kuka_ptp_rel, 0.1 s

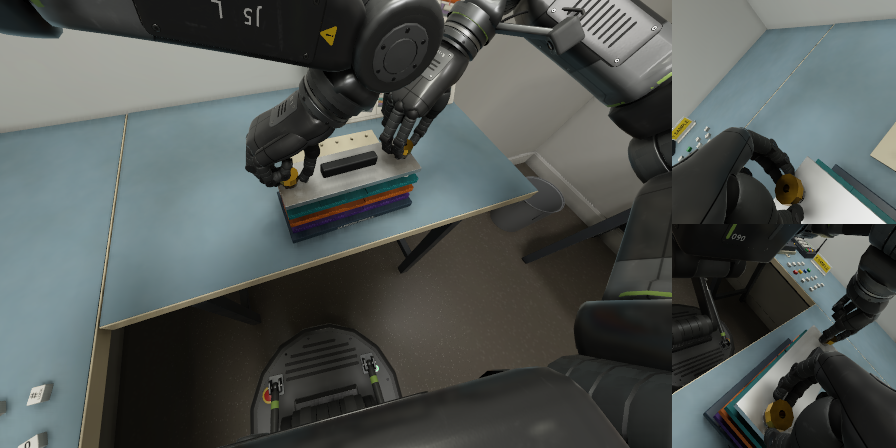R joints 112 53 -82 93 132 -93 -68, 459 -212 127, 0 0 -100, -42 91 0, 29, tips 15 25 124, 24 68 125, 7 68 125, -10 40 66, -21 39 60. L joints 136 -2 -104 92 -66 112 -15, 423 -5 126, 0 0 -100, -18 -98 0, 29, tips 15 -25 124, 24 -69 125, 6 -68 125, -10 -40 66, -21 -39 60. Torso joints 144. Base. Camera 179 -19 399, 47 -13 -87, -20 -98 4

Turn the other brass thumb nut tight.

R: PTP_REL {A1 -0.10, A2 -0.16, A3 0.17, A4 -0.10, A5 0.07, A6 -0.59, A7 -0.67}
R: GRIP(22.5)
R: SET_index({index_x 0.0, index_y -2.5, index_z 0.0})
R: SET_middle({middle_x 0.0, middle_y -2.1, middle_z 0.0})
L: PTP_REL {A1 -0.09, A2 -0.04, A3 0.02, A4 -0.25, A5 0.42, A6 0.12, A7 0.79}
L: GRIP(23.6)
L: SET_thumb({thumb_x 0.1, thumb_y -1.3, thumb_z 0.0})
L: SET_middle({middle_x 0.0, middle_y -0.9, middle_z -0.4})
